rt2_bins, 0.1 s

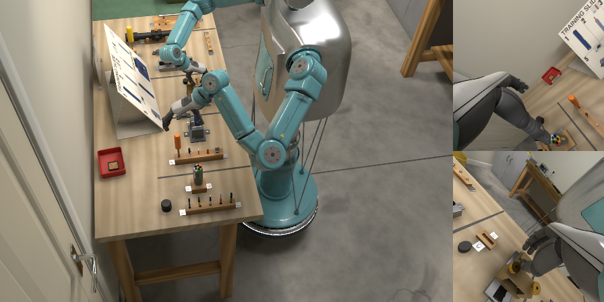R 366 -156 916, 0 0 -100, -99 -12 0, 20, tips 13 33 122, 24 68 125, 6 68 126. L 456 258 1133, 0 0 -100, -100 0 0, 96, tips 15 12 123, 21 -106 124, 4 -106 125. Base. Camera 517 1360 2375, -12 -61 -78, -99 16 2

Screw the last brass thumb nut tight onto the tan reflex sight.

0 132 127 129 128 128 128 182 128 126 129 128 128 128 128 128 128 128 128 128 128 128 128 0 128 128 128 128 128 128 128 128 128 128 128 128
